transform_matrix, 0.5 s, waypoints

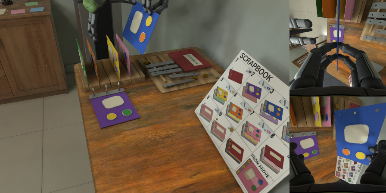R 548 -148 321, 2 58 -81, 6 81 58, 126, tips 18 -101 127, 18 102 129, -18 101 130, -18 -100 130. L 604 -23 361, -2 -46 -89, 5 89 -46, 0, tips 18 5 146, 18 -6 146, -18 -5 146, -18 6 146. Base. Camera 1434 -484 654, -71 38 -59, 47 88 0
right matrix: -0.998 0.056 0.017 0.548 0.055 0.812 0.581 -0.148 0.018 0.581 -0.814 0.321; gripper: 0.126; thumb: 0.018 -0.101 0.127; index: 0.018 0.102 0.129; middle: -0.018 0.101 0.130; ring: -0.018 -0.100 0.130
left matrix: -0.998 0.055 -0.022 0.604 0.059 0.886 -0.459 -0.023 -0.005 -0.460 -0.888 0.361; gripper: 0.000; thumb: 0.018 0.005 0.146; index: 0.018 -0.006 0.146; middle: -0.018 -0.005 0.146; ring: -0.018 0.006 0.146
base: 0.000 0.000 0.000

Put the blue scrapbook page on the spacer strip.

right matrix: -1.000 0.009 0.005 0.550 0.010 0.712 0.702 -0.098 0.003 0.702 -0.712 0.341; thumb: 0.018 -0.101 0.126; index: 0.018 0.102 0.128; middle: -0.018 0.102 0.128; ring: -0.018 -0.102 0.128
left matrix: -1.000 0.004 -0.007 0.639 0.008 0.725 -0.689 -0.016 0.002 -0.689 -0.725 0.364; gripper: 0.001; thumb: 0.018 -0.021 0.129; index: 0.018 0.031 0.120; middle: -0.018 0.033 0.118; ring: -0.018 -0.030 0.120
base: 0.000 0.000 0.001
